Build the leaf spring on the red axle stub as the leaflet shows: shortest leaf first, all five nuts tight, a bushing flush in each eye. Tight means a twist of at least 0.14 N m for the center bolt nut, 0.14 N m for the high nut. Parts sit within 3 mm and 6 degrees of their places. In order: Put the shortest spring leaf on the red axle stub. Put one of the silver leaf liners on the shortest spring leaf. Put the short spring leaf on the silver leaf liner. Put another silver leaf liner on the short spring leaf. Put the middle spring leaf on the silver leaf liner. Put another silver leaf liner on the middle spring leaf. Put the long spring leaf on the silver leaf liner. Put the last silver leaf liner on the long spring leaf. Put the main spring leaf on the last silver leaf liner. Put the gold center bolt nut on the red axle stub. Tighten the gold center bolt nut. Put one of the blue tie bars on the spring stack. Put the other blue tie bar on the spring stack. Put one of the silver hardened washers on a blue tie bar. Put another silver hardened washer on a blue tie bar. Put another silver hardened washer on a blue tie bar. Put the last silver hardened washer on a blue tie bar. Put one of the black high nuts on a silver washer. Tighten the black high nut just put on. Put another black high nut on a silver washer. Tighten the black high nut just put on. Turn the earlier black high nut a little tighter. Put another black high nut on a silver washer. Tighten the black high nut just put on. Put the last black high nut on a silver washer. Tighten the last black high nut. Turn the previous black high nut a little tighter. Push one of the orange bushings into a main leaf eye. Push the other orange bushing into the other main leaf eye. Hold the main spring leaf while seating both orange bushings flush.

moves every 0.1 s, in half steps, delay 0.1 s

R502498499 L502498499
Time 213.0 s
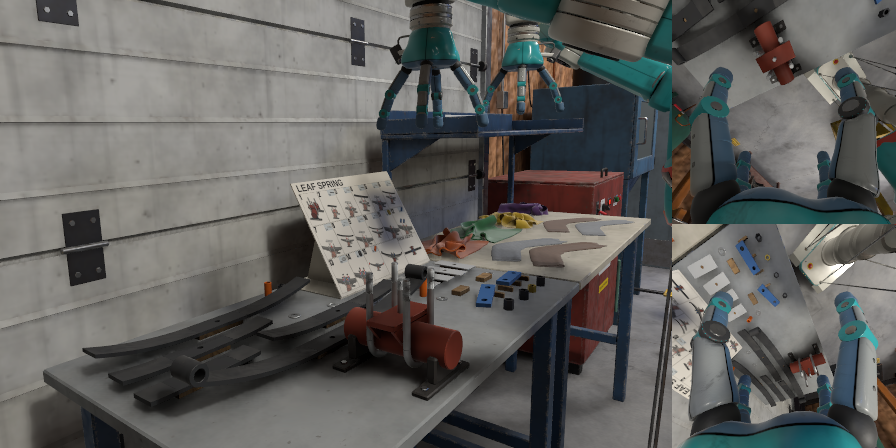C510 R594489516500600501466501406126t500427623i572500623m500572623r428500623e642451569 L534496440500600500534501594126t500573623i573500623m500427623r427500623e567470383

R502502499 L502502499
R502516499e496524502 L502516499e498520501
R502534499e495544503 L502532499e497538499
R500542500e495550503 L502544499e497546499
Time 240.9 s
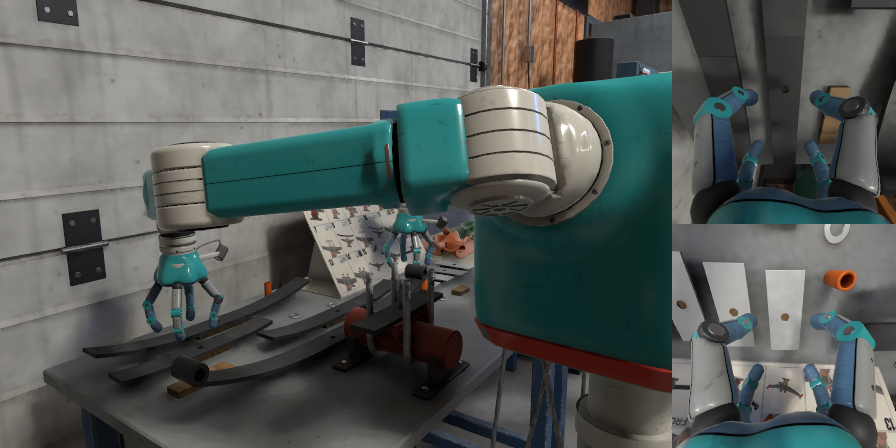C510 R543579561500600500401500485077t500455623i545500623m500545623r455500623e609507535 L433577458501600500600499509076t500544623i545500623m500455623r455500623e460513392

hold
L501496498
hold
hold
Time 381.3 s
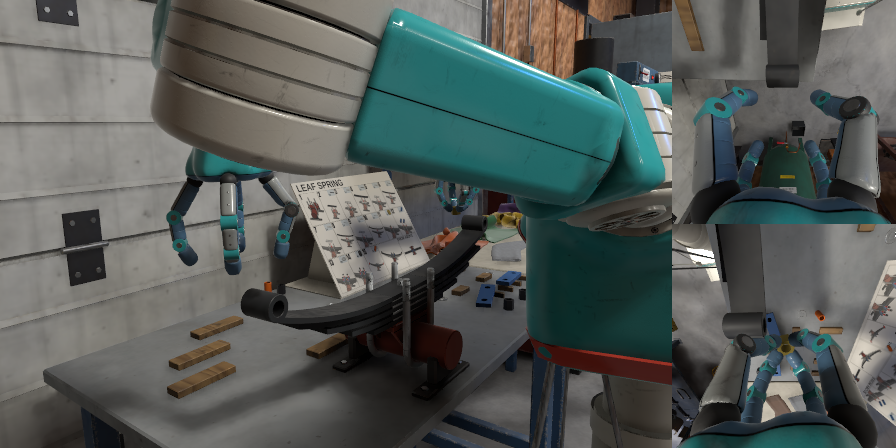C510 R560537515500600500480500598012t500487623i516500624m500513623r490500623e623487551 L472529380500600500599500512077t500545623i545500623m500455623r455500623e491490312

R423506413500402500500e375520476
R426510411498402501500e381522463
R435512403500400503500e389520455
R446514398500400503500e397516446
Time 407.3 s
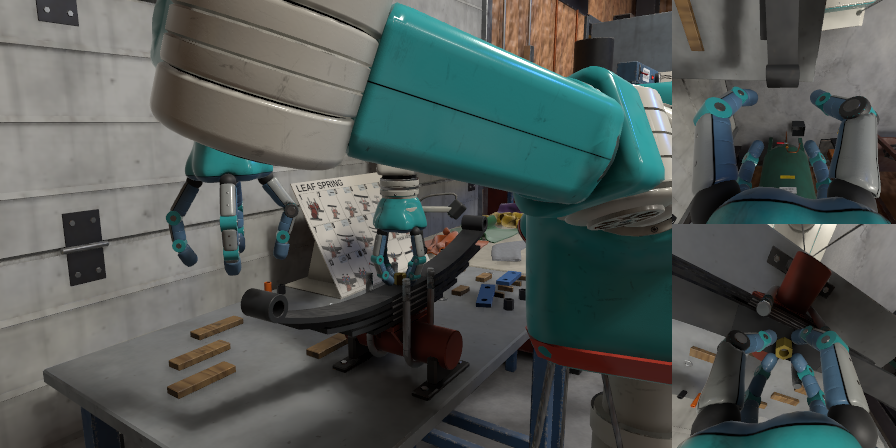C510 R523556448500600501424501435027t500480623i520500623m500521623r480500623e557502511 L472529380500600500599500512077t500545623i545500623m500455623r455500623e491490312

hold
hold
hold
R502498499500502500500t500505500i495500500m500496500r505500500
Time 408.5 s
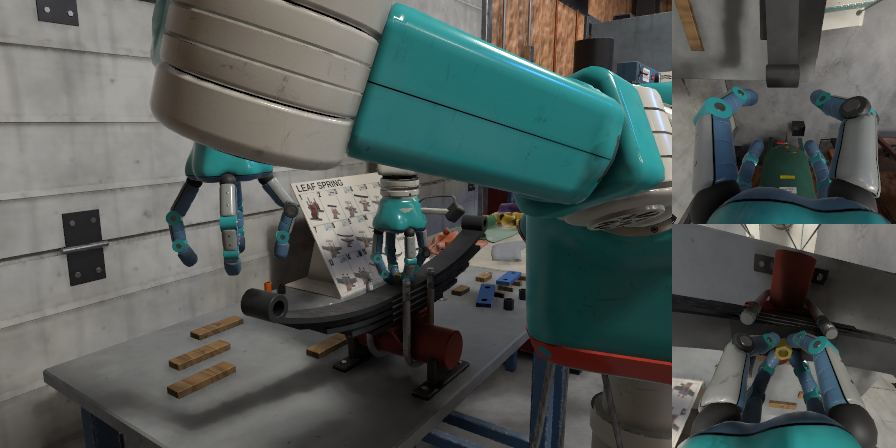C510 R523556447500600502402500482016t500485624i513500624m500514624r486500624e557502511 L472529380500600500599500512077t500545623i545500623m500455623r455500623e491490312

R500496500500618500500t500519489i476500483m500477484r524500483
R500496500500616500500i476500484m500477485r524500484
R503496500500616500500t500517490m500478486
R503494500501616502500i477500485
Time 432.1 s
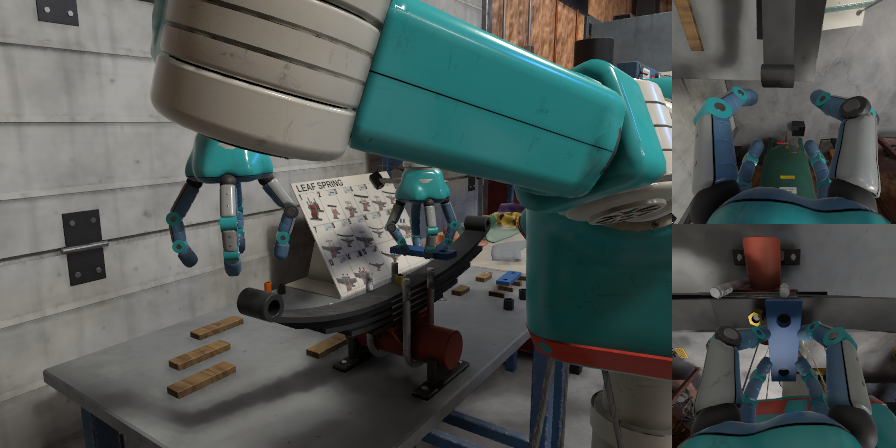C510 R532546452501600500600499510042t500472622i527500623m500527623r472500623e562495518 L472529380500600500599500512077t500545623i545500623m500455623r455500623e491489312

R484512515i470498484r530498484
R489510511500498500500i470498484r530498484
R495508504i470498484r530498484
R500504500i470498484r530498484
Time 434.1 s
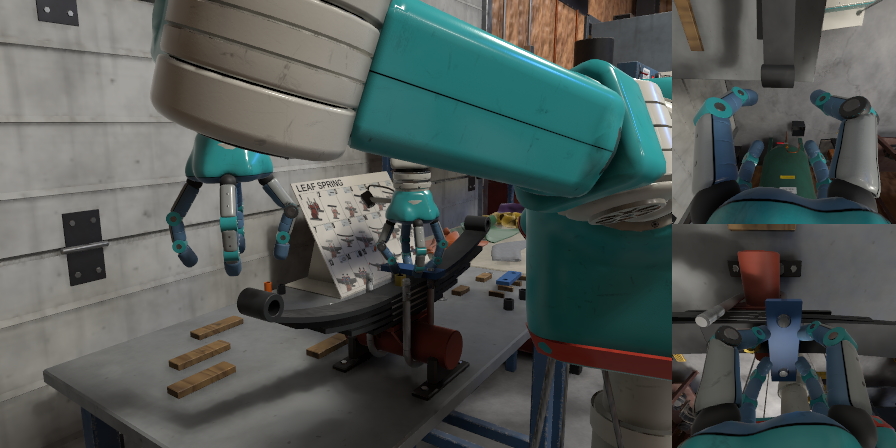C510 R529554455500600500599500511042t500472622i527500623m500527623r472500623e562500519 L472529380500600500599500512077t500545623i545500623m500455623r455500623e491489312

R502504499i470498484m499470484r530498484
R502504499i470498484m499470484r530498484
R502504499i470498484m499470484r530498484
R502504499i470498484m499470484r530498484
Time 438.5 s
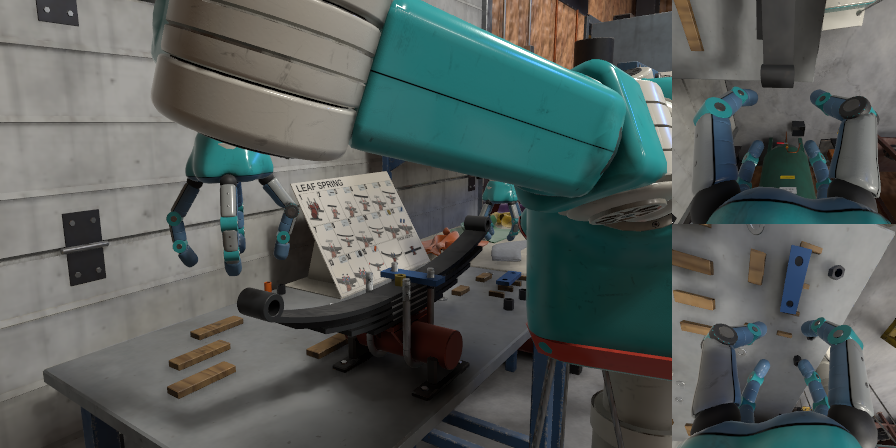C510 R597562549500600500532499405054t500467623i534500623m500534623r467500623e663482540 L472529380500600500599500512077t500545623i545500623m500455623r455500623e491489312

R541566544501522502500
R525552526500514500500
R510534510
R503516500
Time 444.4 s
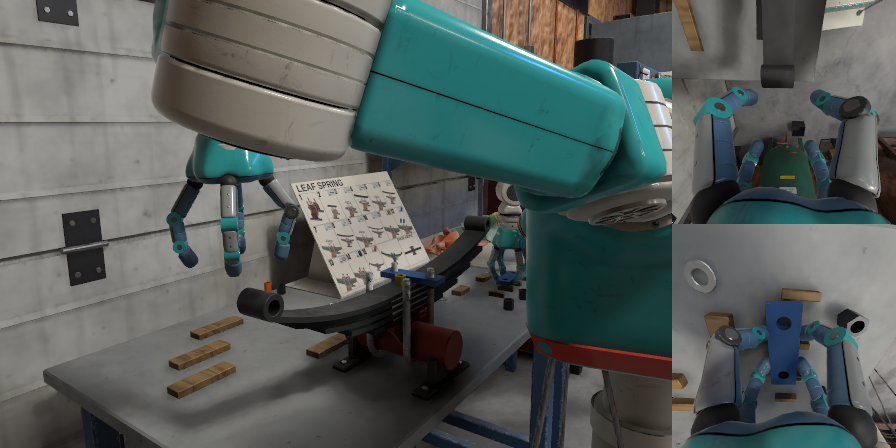C510 R605590558500600500517500402042t500472622i527500622m500527622r472500622e660491544 L472530380500600500599500512077t500545623i545500623m500455623r455500623e491489312

R498472497
R491446489500496500500
R472422471500484500500
R455408452500474500500
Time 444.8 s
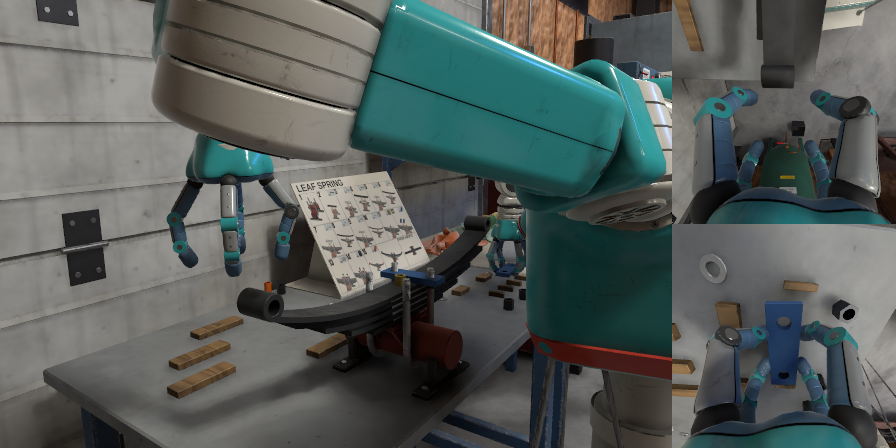C510 R602580555500600499523499403041t500472622i527500622m500527622r472500622e661487542 L472530380500600500599500512077t500545623i545500623m500455623r455500623e491489312

R445402442500470500500i471501485r530501485
R442402439500468500500i471501485m500472486r530501485
R441402437500468500500i471501485r529501485
R441402437500468500500i471501485r529501485
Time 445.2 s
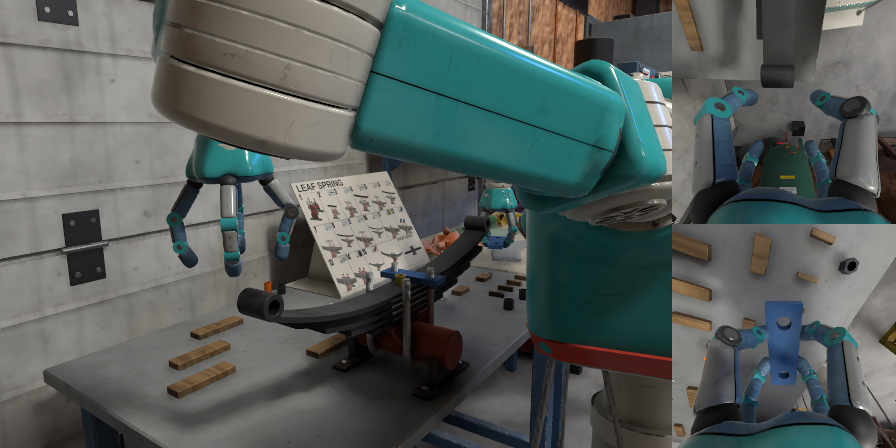C510 R591562543500600500542500409041t500472622i527500622m500527622r472500622e660485542 L472530380500600500599500512077t500545623i545500623m500455623r455500623e491489312

R440404435500468500500i471502485r529502485
R439408434498468501500i471502485r529502485
R434418425497466500500i471502485r529502485e414508529
R431434417499466498500i471502485r529502485
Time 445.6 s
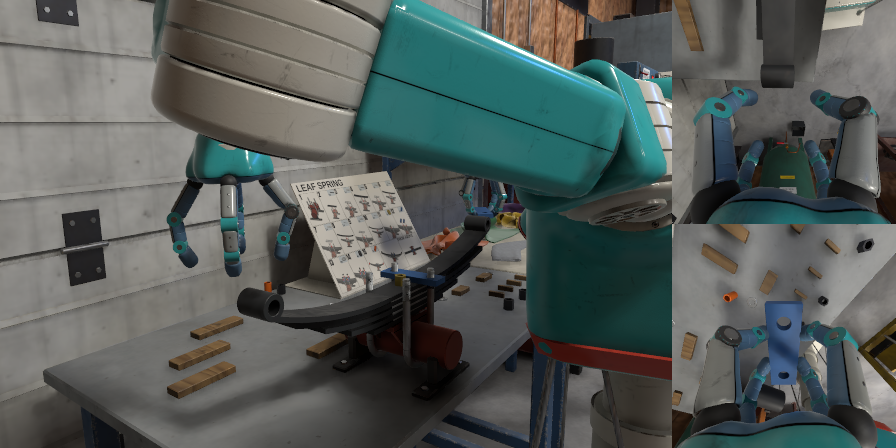C510 R577541528500600500564500423041t500472622i527500622m500527622r472500622e650486547 L472530380500600500599500512077t500545623i545500623m500455623r455500623e491489312

R426460408500466500500i471502485r529502485
R424482399498466501500i471502485r529502485
R428498397498468501500i471502485r529502485
R426506395500468500500i471502485r529502485e358514481
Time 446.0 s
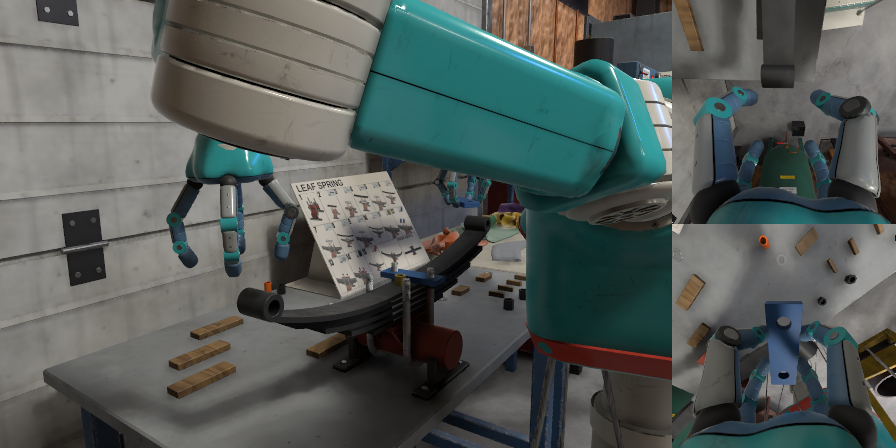C510 R561535507500600500582500442041t500472622i527500622m500527622r472500622e622490551 L472530380500600500599500512077t500545623i545500623m500455623r455500623e491489311

R428510394500468500500i471502485r529502485e361512464
R432512393498468501500i471502485r529502485e371512451
R435514391498468501500i471502485r529502485
R439514388498468501500i471502485r529502485
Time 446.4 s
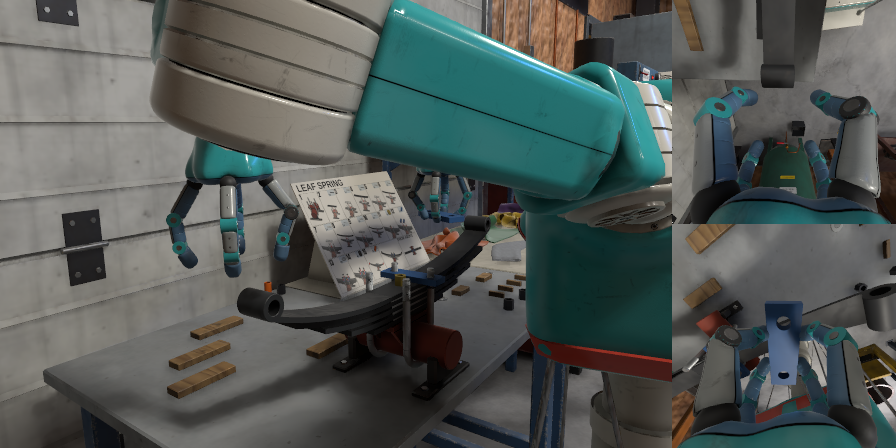C510 R543539481501600500594499467041t500472622i527500622m500527622r472500622e585493540 L472530380500600500599500512077t500545623i545500623m500455623r455500623e491489312

R443514387498468501500t500522490i471502485r529502485
R446514388498468501500i471503485r529503485
R446512388500468503500i471503485r529503485
R448512391500468503500i471503485r529503485
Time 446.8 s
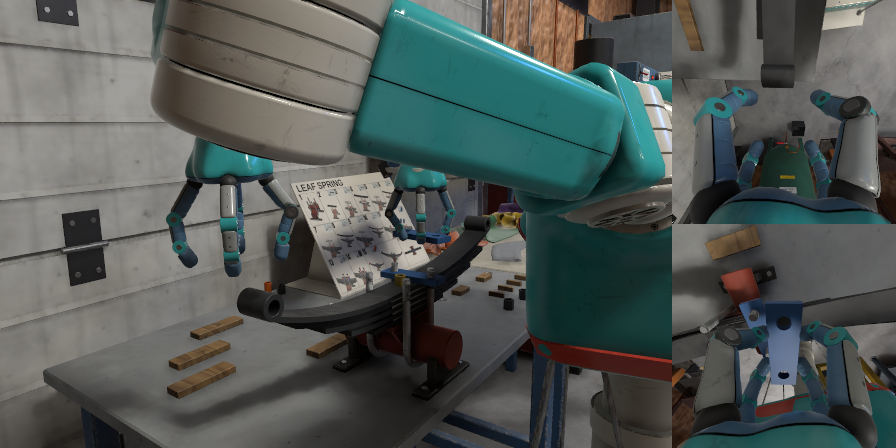C510 R531543456501600500600499491041t500472622i527500622m500527622r472500622e563496520 L472530380500600500599500512077t500545623i545500623m500455623r455500623e491489312

R456510405498472501500i471503485r529503485 L502496499
R466508423498478501500i471503485r529503485
R475504448498486501500i471503485r529503485
R485500468500492500500i471503485r529503485
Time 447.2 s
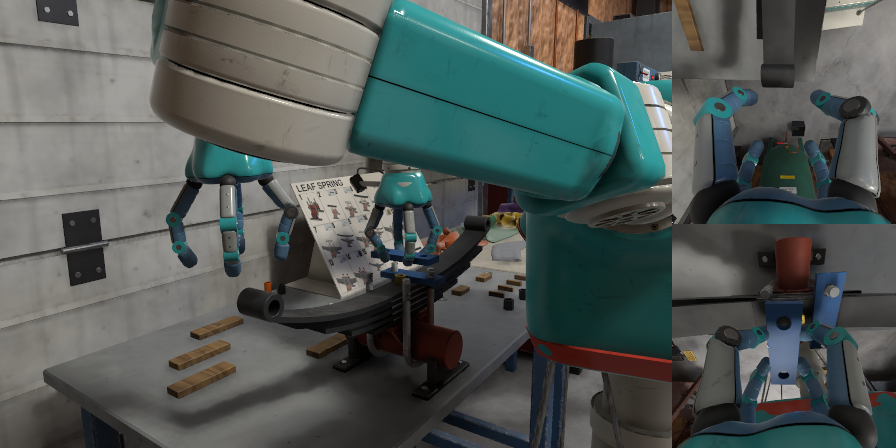C510 R523546440501600500600499508041t500472622i527500622m500527622r472500622e555497506 L472530380500600500599500512077t500545623i545500623m500455623r455500623e491489312

R495496486500496500500i471503485r529503485
R500494497500498503500i471503485m501472487r529503485
Ri471503485m501472487r529503485
Ri471503485m501472487r529503485
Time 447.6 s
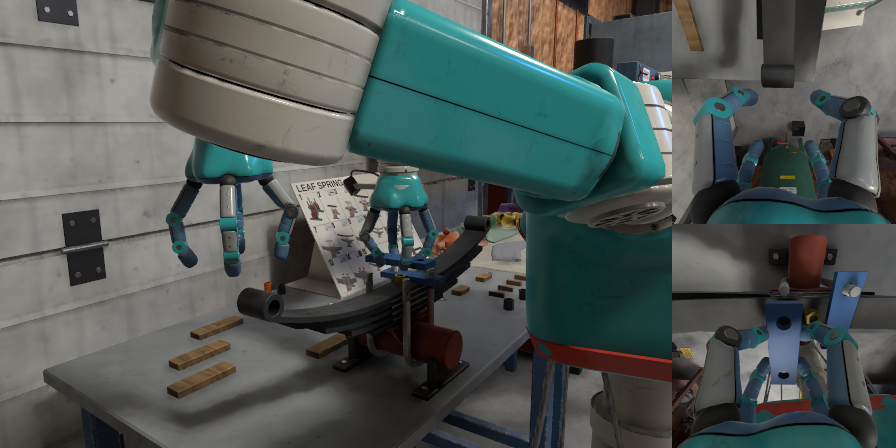C510 R522546437500600500599500511041t500472622i527500622m500527622r472500622e553497502 L472530380500600500599500512077t500545623i545500623m500455623r455500623e491489312

R502496499i471503485m501472486r529503485
Ri471503485m501472486r529503485
Ri471504485m501472486r529504485
Ri471504485m501472486r529504485
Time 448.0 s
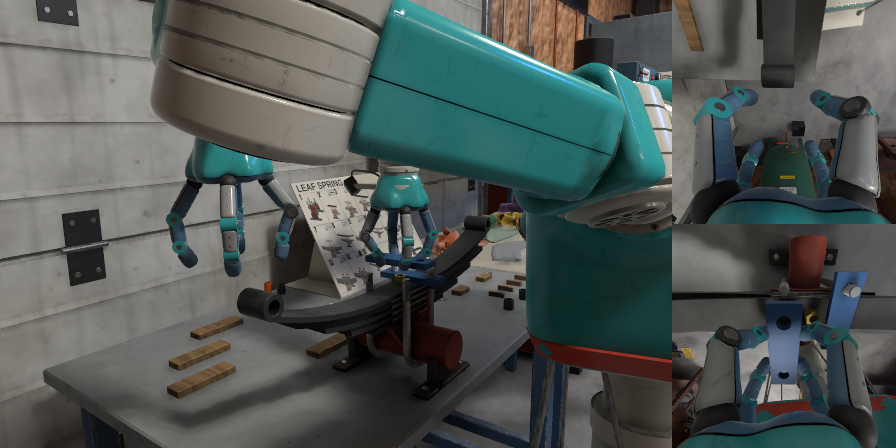C510 R522546437500600500599500511041t500472622i527500622m500527622r472500622e553497502 L472530380500600500599500512077t500545623i545500623m500455623r455500623e491489312

Ri471504485m501472486r529504485
Ri471504485m501472486r529504485
R500496500i471504485m501472486r529504485
R492500506i471504485m501472486r529504485
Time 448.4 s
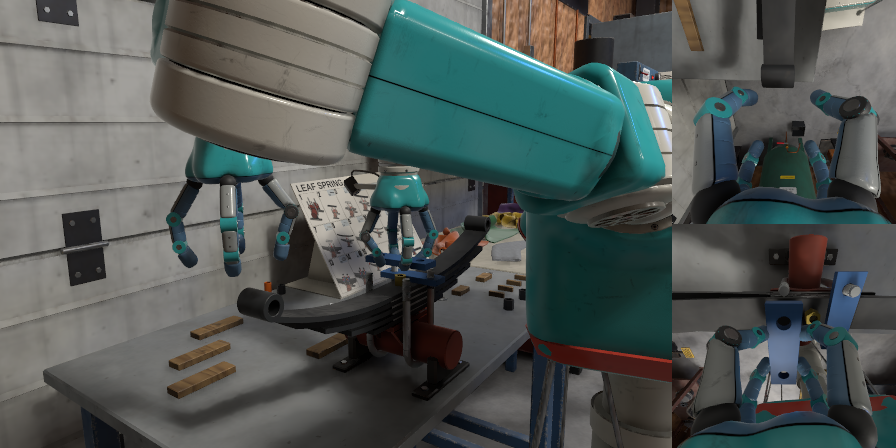C510 R522546437500600500599500511041t500472622i527500622m500527622r472500622e553497502 L472530380500600500599500512077t500545623i545500623m500455623r455500623e491489312

R484504512502500499500i471504485m501472486r529504485
R481508515i471504485m501472486r529504485
R484510512i471504485m501472486r529504485
R491508507i471504485m501472486r529504485
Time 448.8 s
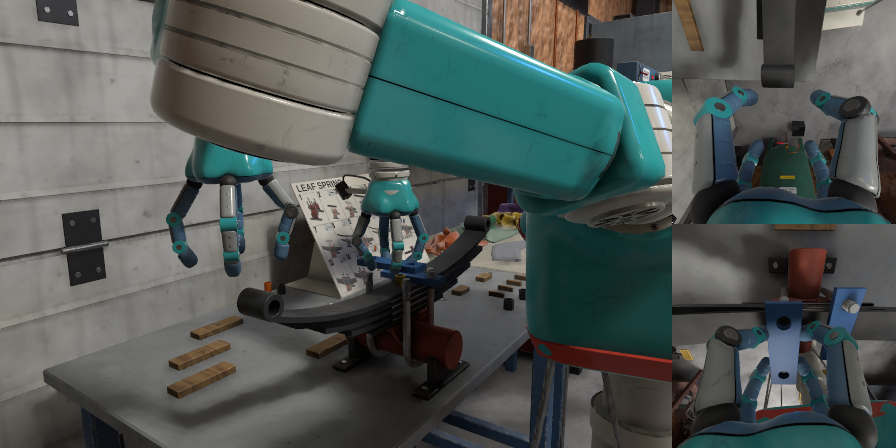C510 R518548440501600500599499511041t500472622i527500622m500527622r472500622e553498503 L472530380500600500599500512077t500545623i545500623m500455623r455500623e491489312

R497504502i471504485m501472486r529504485
R502502499i471504485m501472486r529504485
Ri471504485m501472486r529504485
Ri471504485m501472486r529504485
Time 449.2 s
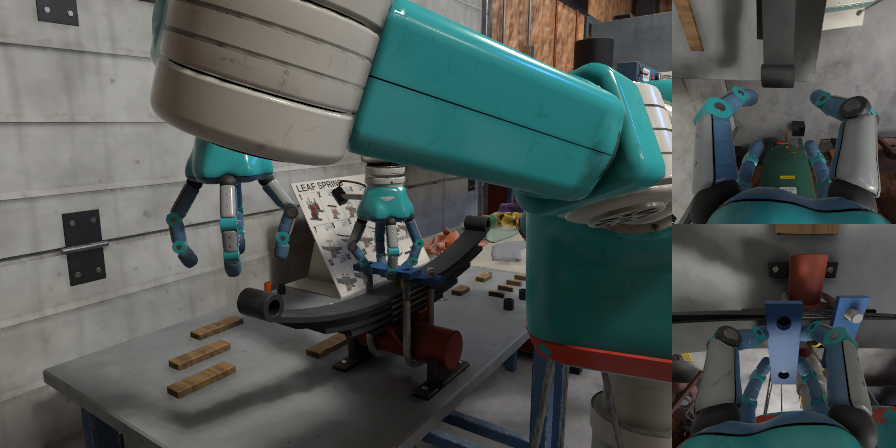C510 R517550440500600501599499511041t500472622i527500622m500527622r472500622e553499503 L472530380500600500599500512077t500545623i545500623m500455623r455500623e491489312

Ri471504485m501472486r529504485
Ri471504485m501472486r529504485
Rt500521490i471504485m501472486r529504485
Ri471504485m501472486r529504485
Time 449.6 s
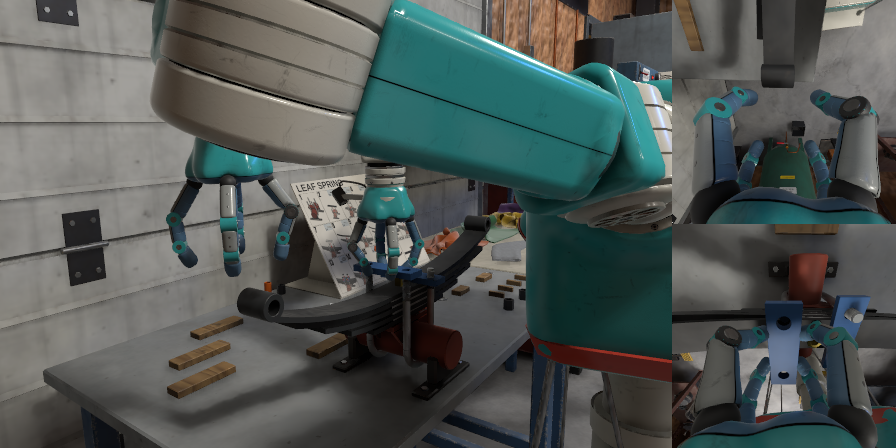C510 R517550440500600501599499511041t500472622i527500622m500527622r472500622e553499503 L472530380500600500599500512077t500545623i545500623m500455623r455500623e491489312

R503498500i471504485m501472486r529504485
R503500500i471504485m501472486r529504485
R503502500i471504485m501472486r529504485
R502502499i471504485m501472486r529504485
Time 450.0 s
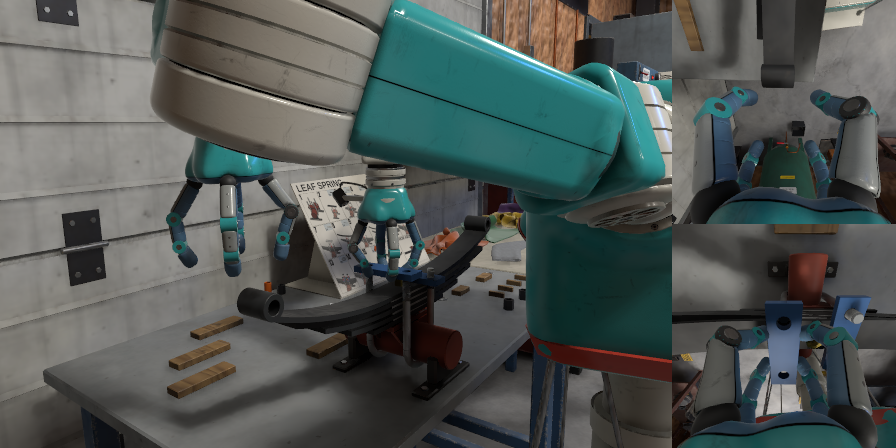C510 R517551441500600501599499511041t500472622i527500622m500527622r472500622e553500503 L472530380500600500599500512077t500545623i545500623m500455623r455500623e491489312

R502504499i471504485m501472486r529504485
R502504499i471504485m501472486r529504485
R502504499i471504485m501472486r529504485
R502504499i471505485m501472486r529505485
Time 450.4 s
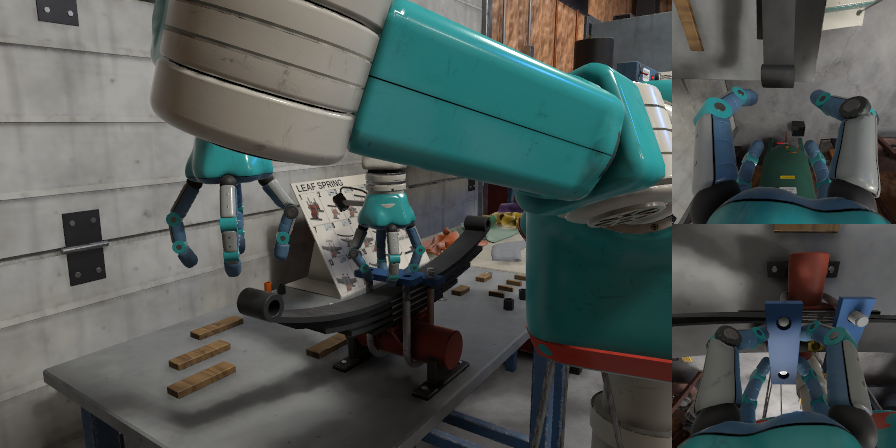C510 R517553441501600501599499511041t500472622i527500622m500527622r472500622e553501503 L472530380500600500599500512077t500545623i545500623m500455623r455500623e491489312

R502504499i471505485m501472486r529505485
R502504499i471505485m501472486r529505485
R500504500i471505485m501472486r529505485
R501504502i471505485m501472486r529505485
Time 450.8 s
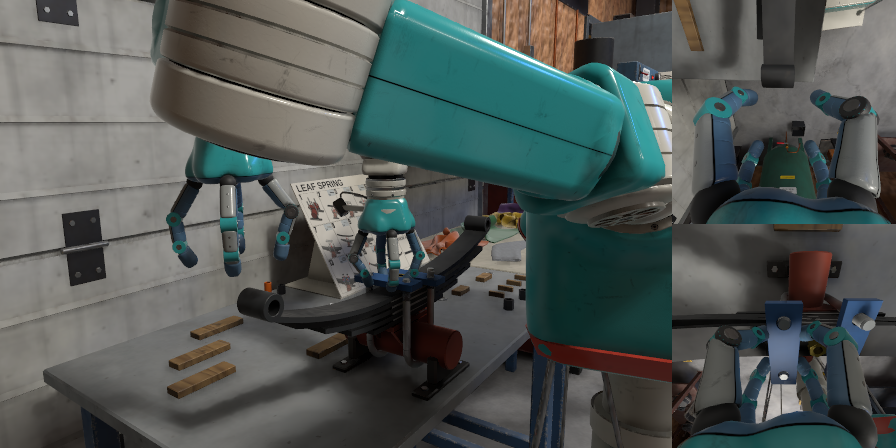C510 R517555440500600501599500511041t500472622i527500622m500527622r472500622e553502503 L472530380500600500599500512077t500545623i545500623m500455623r455500623e491489312

R503504500i471505485m501472486r529505485
R502504499i471505485m501472486r529505485
R502504499i471505485m501472486r529505485
R502504499i471505485m501472486r529505485
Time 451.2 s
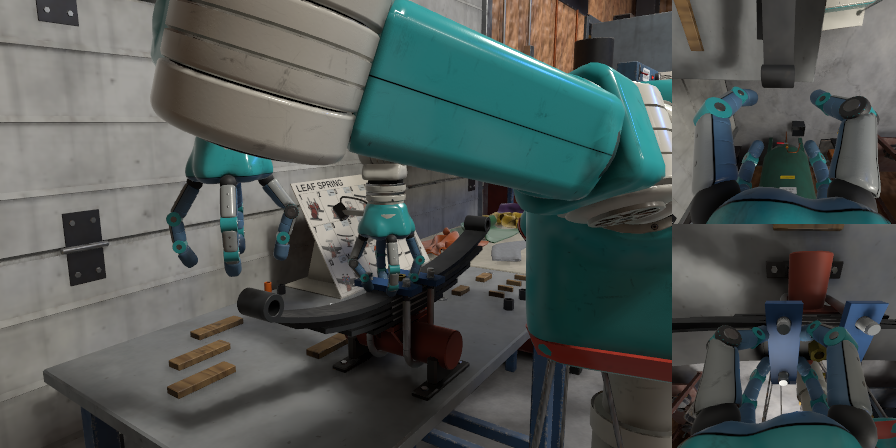C510 R517557441500600501599500511041t500473622i527500622m500527622r472500622e553503503 L472529380500600500599500512077t500545623i545500623m500455623r455500623e491489312

R502496499i471505485m501472486r529505485
Ri471505485m501472486r529505485
Ri471505485m501472486r529505485
Ri471505485m501472486r529505485
Ri471505485m501472486r529505485
Ri471505485m501472486r529505485
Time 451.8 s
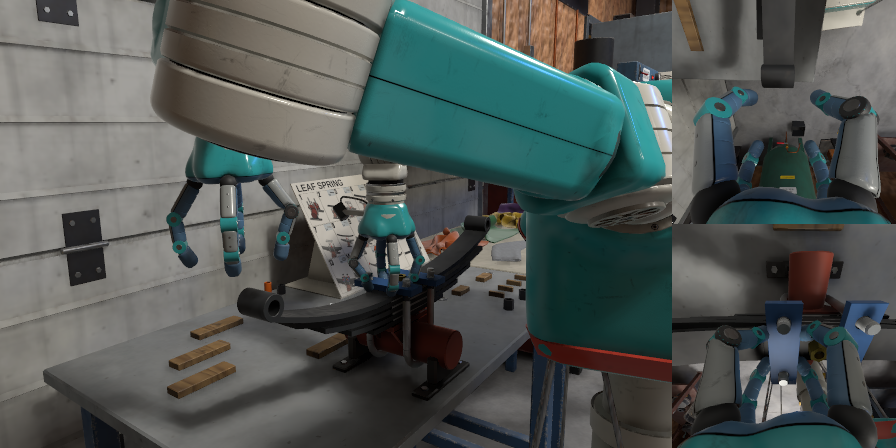C510 R517557441500600501599500511041t500473622i527500622m500527622r472500622e553503503 L472530380500600500599500512077t500545623i545500623m500455623r455500623e491489312

R502498499t500515494i478502491m501480491r521502491
Rt500504498i493501498m500494498r507501498
Rt500499500i501500500m500501500r499500500
Rt500498500i502500500m500502500r498500500
Rt500498500i503500500m500503500r498500500
Rm500502500r498500500
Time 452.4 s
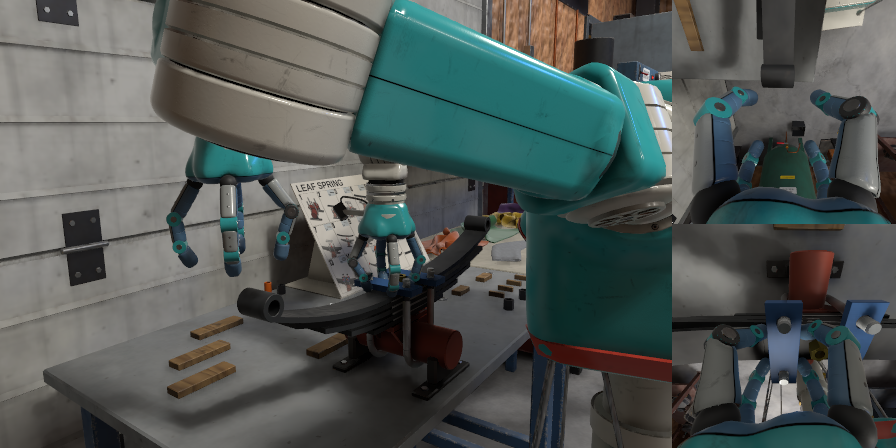C510 R517557440500600501599500511046t500470622i530500622m500530622r470500622e553503503 L472530380500600500599500512077t500545623i545500623m500455623r455500623e491489312

R500492500t500499500
R500472500t500499500
R505448506
R519428528500502500500i501500500m500501500
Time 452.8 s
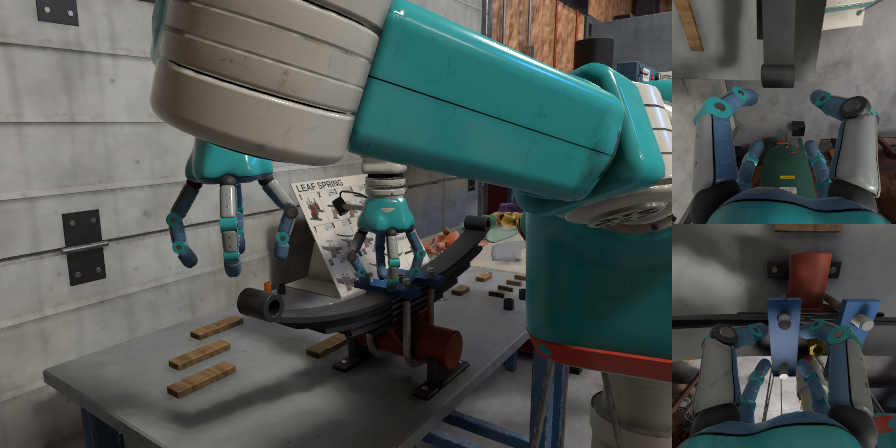C510 R517551441500600501599499511050t500468622i531500622m500531622r468500622e554500504 L472530380500600500599500512077t500545623i545500623m500455623r455500623e491489312

R533420553500504500500t500499500r499500500
R546434576t500499501i502500501m500502501
R553450588500502500500t500499501r498500501
R555458594500504500500
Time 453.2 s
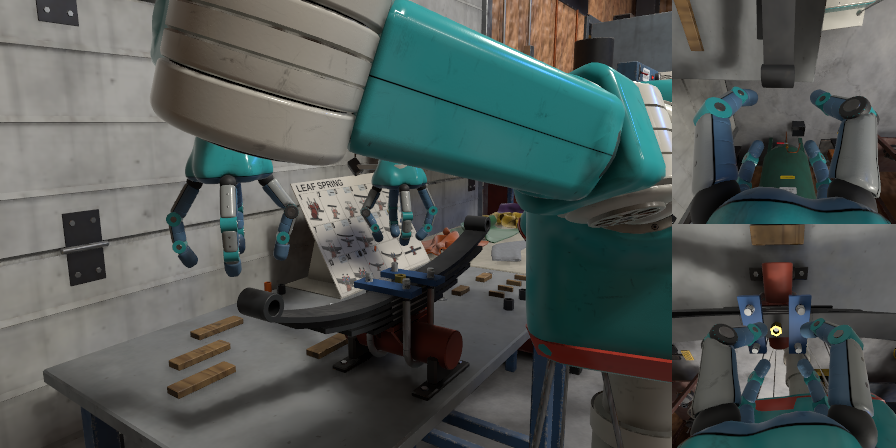C510 R525538454500600500600500509052t500467623i533500623m500533623r468500622e559493514 L472530380500600500599500512077t500545623i545500623m500455623r455500623e491489312

R555466591t500499500
R548482579499502498500
R538498562502502499500
R523512536502502499500
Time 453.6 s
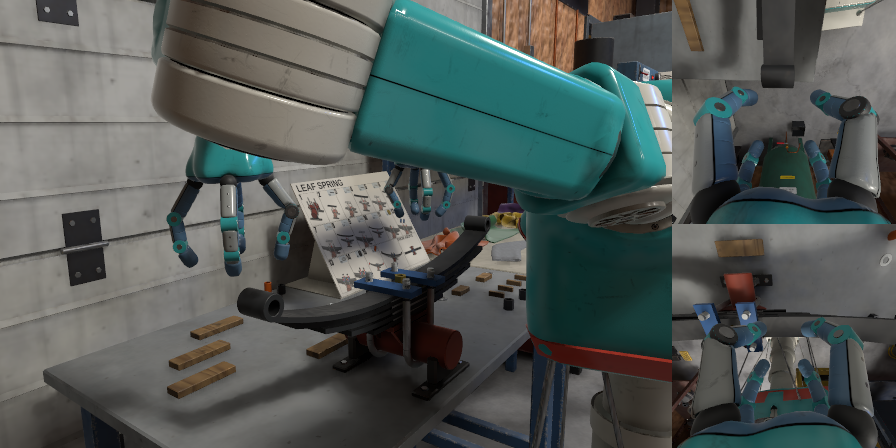C510 R536533473500600500600500506054t500466623i533500623m500533623r466500623e574491532 L472530380500600500599500512077t500545623i545500623m500455623r455500623e491489312

R510516513
R504510502
hold
hold
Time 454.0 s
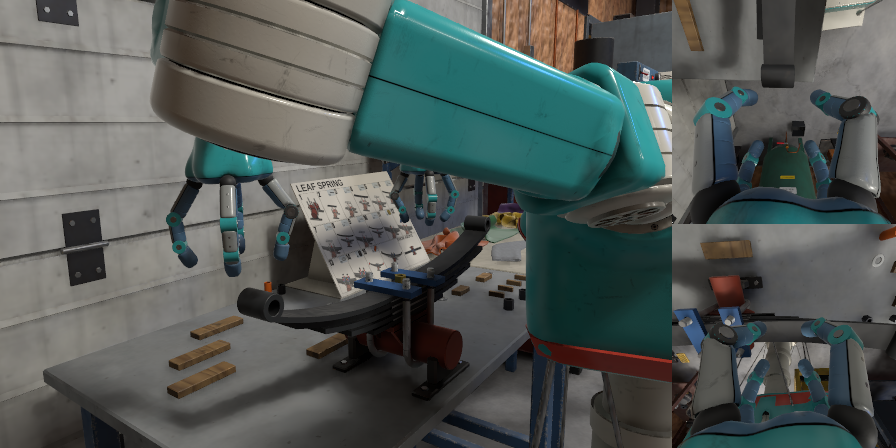C510 R538536476500600500600500506054t500466623i533500623m500533623r466500623e578493536 L472530380500600500599500512077t500545623i545500623m500455623r455500623e491489312

hold
Rt500498501i505500501m500503501r496500501
Rt500488503i517500503m500513503r483500502
Rt500477503i540500498m500526502r460500498
Rt500468500i549500490m500531500r451500491
Rt500472497i540500487m500527497r460500487
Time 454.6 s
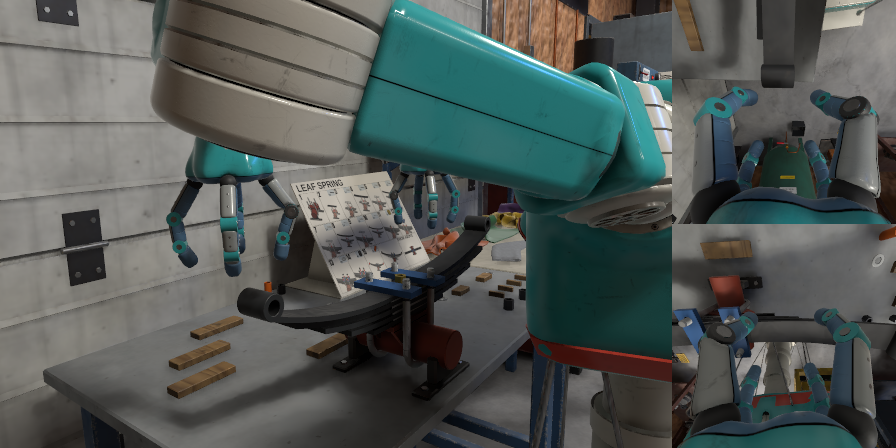C510 R538536476500600500600500506089t500449627i560500625m500551627r440500626e578493535 L472530380500600500599500512077t500545623i545500623m500455623r455500623e491489312

Rt500484497i523500489r479500489
Rt500494498i511500493r490500493
Ri508500493r492500493
Rt500500499i506500495m500500499r493500495
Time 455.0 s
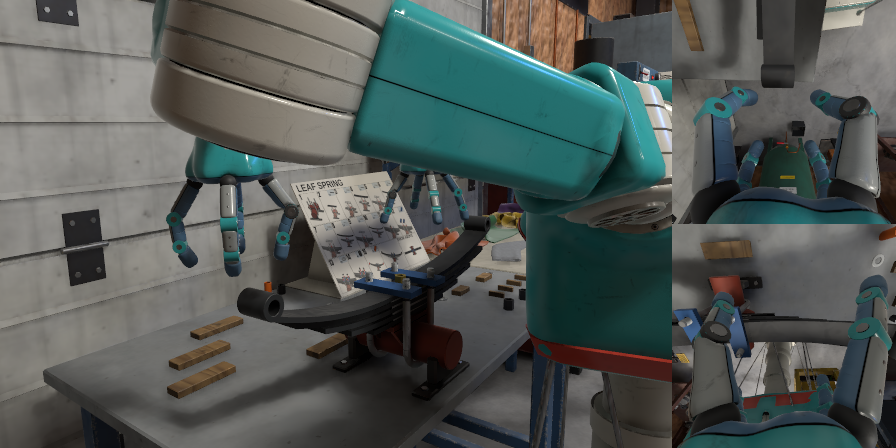C510 R538536476500600500600500506126t500428624i591500613m500572624r409500613e578493535 L472530380500600500599500512077t500545623i545500623m500455623r455500623e491489312

R507496512t500509500m500491500
R520496532t500512500m500489500
R538496559500502500500t500511500m500489500
R552496586500504500500t500508499m500490499
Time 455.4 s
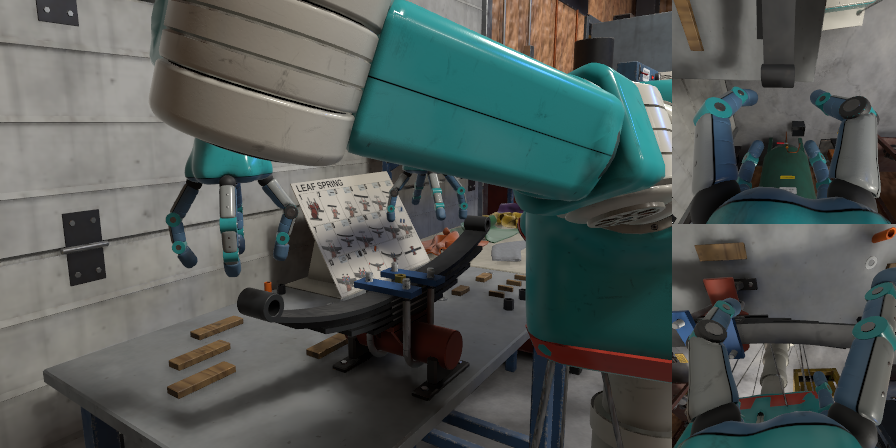C510 R541536481500600500600500506112t500437624i597500608m500563624r404500609e581493538 L472530380500600500599500512077t500545623i545500623m500455623r455500623e491489312

R560496600500504500500t500506500m500490500
R564496605500504500500t500505500m500489500
R564496605t500505500m500488500
R564496605502504499500t500507500m500489498
